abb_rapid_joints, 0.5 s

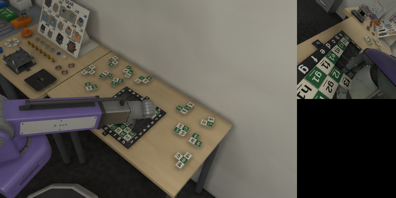R joints 37 71 90 35 -91 -125, 489 -205 820, 4 4 -100, 15 99 4, 28, tips 16 25 122, 24 69 123, 6 68 123, -8 29 65, -17 31 57. Torso joints 702. Base. Camera -172 -684 1907, 59 32 -74, 50 -87 2
MoveAbsJ [37.1,71.0,90.0,34.8,-90.9,-124.7], vmax, fine, tool0;
g_MoveTo 28.4;
Set_thumb [15.7,25.2,122.1];
Set_index [24.0,69.1,123.0];
Set_middle [6.1,68.1,123.3];
Set_ring [-7.8,28.9,64.9];
Set_little [-17.3,30.8,56.7];
Set_torso [701.9];
Set_base [0.0,0.0,0.0];

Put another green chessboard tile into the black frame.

MoveAbsJ [37.2,72.2,85.7,34.9,-91.9,-124.0], vmax, fine, tool0;
g_MoveTo 38.5;
Set_thumb [14.7,20.2,122.1];
Set_index [24.0,73.9,123.0];
Set_middle [6.1,74.2,123.3];
Set_ring [-8.6,30.2,73.8];
Set_little [-17.5,31.2,65.9];
